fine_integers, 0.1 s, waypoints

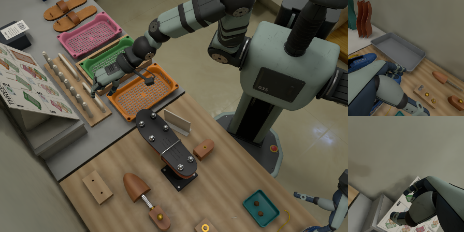R 428 -491 327, 33 -27 -91, 72 -54 42, 28, tips 12 11 104, 12 67 105, 5 36 62, -9 33 56. L 529 156 355, 24 -75 -61, -78 -52 33, 81, tips 13 10 103, 18 -89 104, 3 -89 105, -11 -90 102. Base. Camera 775 -75 1093, -43 -21 -88, -43 90 0
42830,-49098,32725,24456,12150,2490,2792,1222,1140,10414,1240,6750,10533,519,3635,6193,-868,3344,5556,52931,15570,35526,21528,-9401,7634,8060,1260,1027,10332,1776,-8897,10428,336,-8946,10526,-1057,-9014,10208,0,0,0

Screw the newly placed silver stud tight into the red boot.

done
